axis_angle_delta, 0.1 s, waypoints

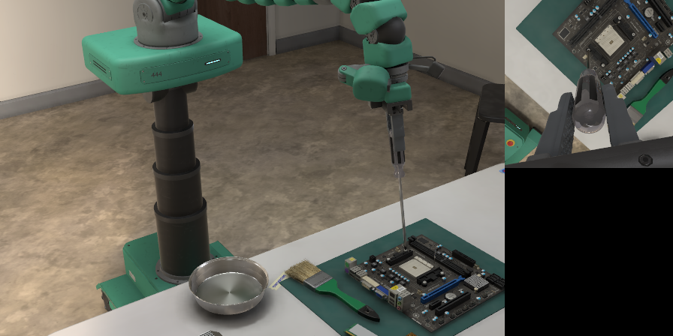R 833 103 243, 19 2 -98, 87 -47 16, 27. Camera 1759 -755 846, -77 44 -46, 52 85 -4

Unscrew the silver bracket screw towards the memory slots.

position: -0.1 0.1 -0.3; rotation: -0.21 -0.03 0.98 14.2; gripper: 0.0
